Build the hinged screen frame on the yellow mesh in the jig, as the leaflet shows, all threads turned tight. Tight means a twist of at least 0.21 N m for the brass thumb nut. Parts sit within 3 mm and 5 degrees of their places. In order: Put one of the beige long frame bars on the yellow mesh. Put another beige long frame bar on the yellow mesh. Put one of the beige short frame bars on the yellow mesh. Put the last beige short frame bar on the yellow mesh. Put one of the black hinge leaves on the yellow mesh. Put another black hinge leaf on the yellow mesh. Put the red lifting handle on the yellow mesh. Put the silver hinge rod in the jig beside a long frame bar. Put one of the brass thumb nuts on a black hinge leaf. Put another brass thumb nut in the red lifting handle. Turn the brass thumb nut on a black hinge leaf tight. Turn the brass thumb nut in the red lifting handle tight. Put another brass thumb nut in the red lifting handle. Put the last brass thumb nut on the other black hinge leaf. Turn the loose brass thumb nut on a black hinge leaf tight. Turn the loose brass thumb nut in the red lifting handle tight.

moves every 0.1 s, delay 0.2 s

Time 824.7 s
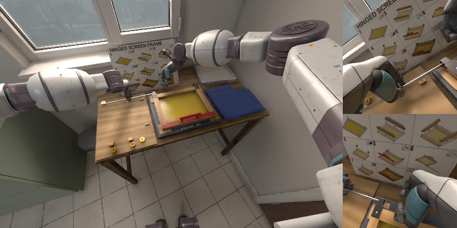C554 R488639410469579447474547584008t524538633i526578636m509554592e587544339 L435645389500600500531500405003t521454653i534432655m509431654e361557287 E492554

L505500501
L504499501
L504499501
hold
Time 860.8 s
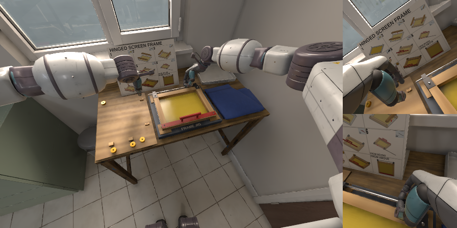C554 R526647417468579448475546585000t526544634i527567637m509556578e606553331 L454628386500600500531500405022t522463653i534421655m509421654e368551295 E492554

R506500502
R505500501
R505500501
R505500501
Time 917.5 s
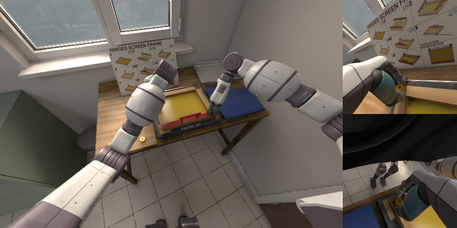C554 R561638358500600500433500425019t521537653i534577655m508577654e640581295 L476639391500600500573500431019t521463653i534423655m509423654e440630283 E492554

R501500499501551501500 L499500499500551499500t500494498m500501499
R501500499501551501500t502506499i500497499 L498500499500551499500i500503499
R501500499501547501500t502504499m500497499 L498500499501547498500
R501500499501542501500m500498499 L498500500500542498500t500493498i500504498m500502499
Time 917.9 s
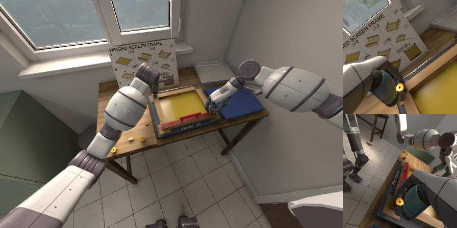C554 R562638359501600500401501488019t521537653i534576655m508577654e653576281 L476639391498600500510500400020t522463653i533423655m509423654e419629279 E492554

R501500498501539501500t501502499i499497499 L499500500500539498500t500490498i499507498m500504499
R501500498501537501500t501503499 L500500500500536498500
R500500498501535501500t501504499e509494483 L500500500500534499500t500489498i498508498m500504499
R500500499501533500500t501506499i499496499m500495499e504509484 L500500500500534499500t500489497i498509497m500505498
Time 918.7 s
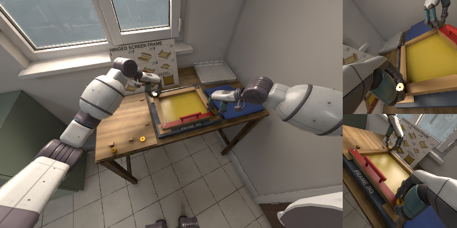C554 R562638358500600499449500586019t522538652i534576655m509578655e663572262 L476639391500600501413500452018t521461653i534422655m509423654e399614286 E492554

R500501499501545499500t500504499i500497499m500495498 L501500500499544500500t500496499i500504499
R500500499501549499500t500502500i500499500m500498500 L501500500499548500500t500498500i500502500m500501500
R500500499500548499500t501500500i500501500m500501500 L501499501500547500500t500499500i500499500m500499500
R499500499500531498500t501499500 L501499501500530500500t499500500i500498500
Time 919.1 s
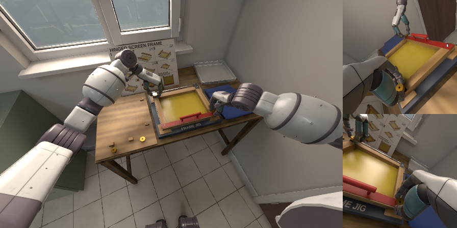C554 R561638358499600500508500600019t521538653i534576655m509578655e656586265 L476639391500600501401500512019t521462653i534423655m509423654e406603298 E492554

R500500499500508498500t501499500i499501500m500501500 L500499500499507501500t499500500i500497500m500499500
R500500499500480498500t501499500i499501500m500501500 L500499498499479501500t499501500m500499500
R501500498500458499500t500498500i500503500m500503500 L500499498500458501500t500502500i500497500m500497500
R501499498500451500500t500494500i500508499m500507500 L499501498500451500500t501507500i500494500m500493500
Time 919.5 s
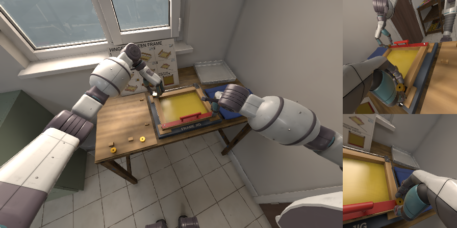C554 R561639358500600500523500597022t522536653i534579655m509580655e652592267 L476638391500600500404500526023t520464653i534420655m509422654e409600301 E492554

R502498499500454501500i500508499 L499500499501453499500
R501500501500457502500m500503500 L499501500501457499500t501504500i500497500
R501500502500461502500t499499500i500501500 L499501500501462499500
R501500502499465502500 L500500500501465499500
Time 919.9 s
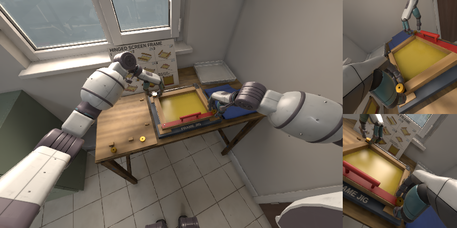C554 R562639358502600500458501591035t522531653i534587654m509586655e662575262 L476639391499600499408499461035t521470653i534414655m509415654e400611288 E492554

R501499501499467501500e502484508 L500499500501466499500
R500499501500466501500 L501500500501466500500
R501499501500466501500 L501500500501466500500
R500501500499465501500 L501500500501465500500
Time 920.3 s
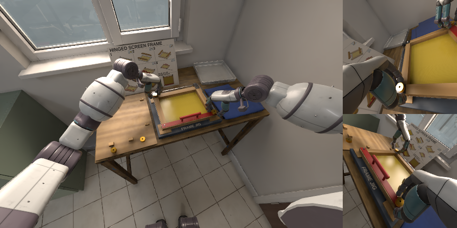C554 R562638358501600501420501560035t521531653i534586654m509586655e663569265 L476639391500600499438500422035t521470653i534414655m509415654e399618281 E492554

R500500501499463501500 L501500500501463500500
R499500501499458501500 L501499500501459501500
R499500502499454501500t500501500i500499500m500498499 L501500500500455501500t500497500i500502500m501501500
R499500502499450500500t500504500i500496500m500494499 L502499500500450501500t500494500i500505500m501504500
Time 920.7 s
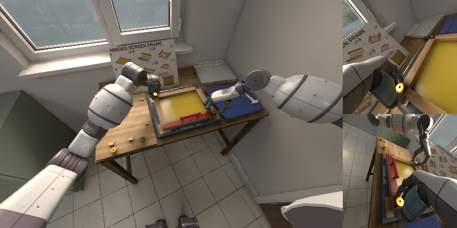C554 R562638358501600501402500519035t521531653i534586654m509586655e660572269 L476639391501600500479500402035t521470653i534414655m509415654e405623278 E492554

R499500501499446499500i500496500m500495500e464519546 L502500501500445501500i500505500
R498500501498443499500t500504500i500496500m500496500 L502499501500443502500t500496500i500505500m500505500e560504518
R498499502498446499500t500503500i500496500m500496500 L501499500500446502500t500496500i500504500m500505500
R498499501499465499500t500503500i500496500m501500500 L501499500500465502500t500495499i499503499m499503499
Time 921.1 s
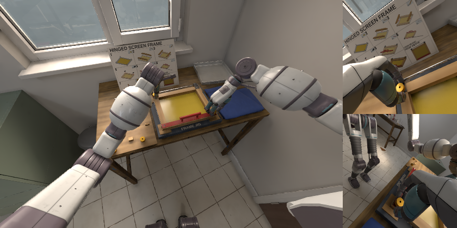C554 R562638358499600502415500448027t521534653i534582654m509581654e649581283 L476639391502600499550498413025t522464653i534419655m509418654e424630280 E492554

R499498500499486499500t500503500i500496500m500501500 L501498500500486502500t501488497i499506498m499505498
Ri500499500m500498500 L499498499501497502500t502484495i499507497m499506497
Rt501510497i499496498m499493498 Lt502491498i500504499m500503499
R499500500i499496498 L499499500t502491498i499505499m500504499
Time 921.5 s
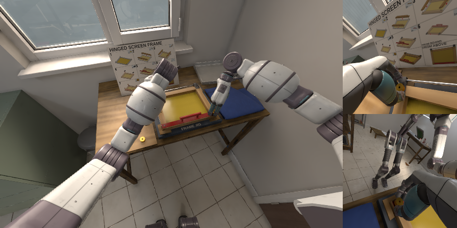C554 R562638358499600500443500418022t521537653i534578655m509580654e639584295 L477638391501600500580499440020t521462653i534422654m509422654e440629285 E492554

Rt501506498i500499499m500497498 Lt502490498i499506499
Rt500506499i500499500m500496499 Lt501491498i499505499
Rt500508498i500497500m500495498 L500499500t501492498m500503499
R499500500500511500500t500510497i499496499m500494498 L500499500500511500500t501494498i499503499m500502499
R500500500501530500500t500511497i499495499m500493498e520494479 L499499500500530500500e465502490
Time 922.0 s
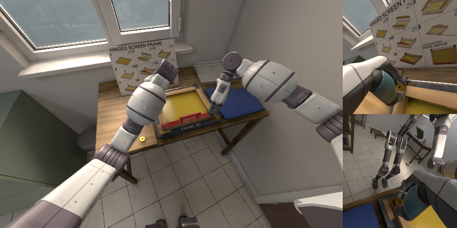C554 R562638358500600500443500418020t522538652i533577654m509579654e638584295 L477638391500600500580500441019t521462653i534422654m509422654e440629285 E492554

R501500499501545499500i499496499 L499499499500544500500t501495499m500501499
R501500498501550500500 L499499498500550500500t500493499i500504499m500502500
R501500498500551501500t503511498i499495499 L499500499500551499500t500491498i499506499m500502500e445494486
R501500499501551501500t505512497m499493497 L499500500500551498500t499491497i499507498m500504499
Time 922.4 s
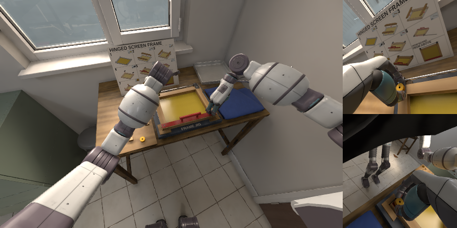C554 R562638359501600500412501452018t519539652i533576654m509578654e648581284 L476639391499600500547500411019t523461653i533421654m509422654e423629280 E492554

R500500499501548501500e529475464 L499500500500548498500t499493498m500503499
R500500499501542501500t506508498i499497499m499494498 L498500500500543498500t498494498i499505498m500502499
R500501499501538501500t506506499i499498499m500495498 L499500500500538498500t498495499
R500500499501530501500t506505499i499499499 L500500500500529498500
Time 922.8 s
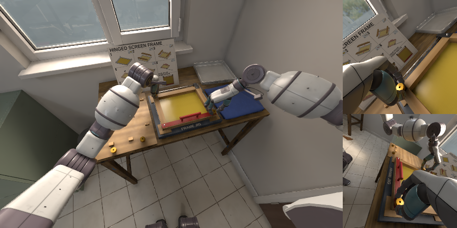C554 R562638358501600499402501519017t518540652i534576654m509578654e660572270 L476639391498600500478500402017t523460653i534422654m508423654e405623279 E492554

R500500500500500500500 L500500500500500500500
hold
Rt502506499
hold
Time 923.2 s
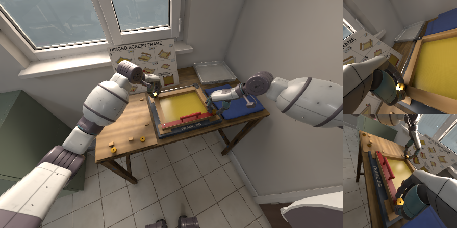C554 R562638358501600499410501544019t522539653i533577654m509579655e662570267 L476639391499600500454500411018t523460653i534421654m508423654e402621280 E492554

hold
R500501500500501500500t499506498 Li500504499
R501500500500508500500t500514496i499494499m500492497 Lt499496499m501501500
R501500500500515500500t501524492i499489497m499487495
